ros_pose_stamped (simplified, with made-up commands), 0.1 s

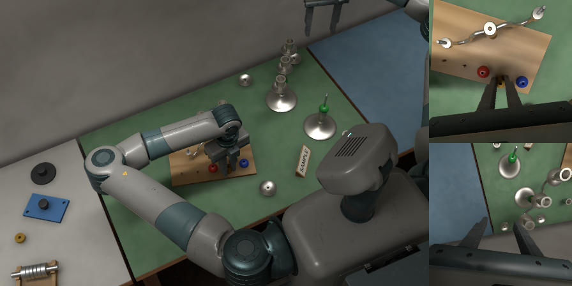R 701 -296 246, 0 0 -100, 28 96 0, 67. L 475 119 25, 0 0 -100, 17 -98 0, 21. Base. Camera -280 407 1388, 53 -17 -83, -38 -92 -5
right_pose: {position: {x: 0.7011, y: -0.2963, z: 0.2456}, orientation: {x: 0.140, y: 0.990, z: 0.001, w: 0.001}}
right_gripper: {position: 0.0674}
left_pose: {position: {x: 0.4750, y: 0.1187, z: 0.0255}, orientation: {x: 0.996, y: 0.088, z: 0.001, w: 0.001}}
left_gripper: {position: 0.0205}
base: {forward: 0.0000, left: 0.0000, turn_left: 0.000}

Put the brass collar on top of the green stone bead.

right_pose: {position: {x: 0.7012, y: -0.2960, z: 0.2456}, orientation: {x: 0.140, y: 0.990, z: 0.001, w: 0.001}}
left_pose: {position: {x: 0.4750, y: 0.1193, z: 0.0302}, orientation: {x: 0.996, y: 0.088, z: 0.001, w: 0.001}}
left_gripper: {position: 0.0000}
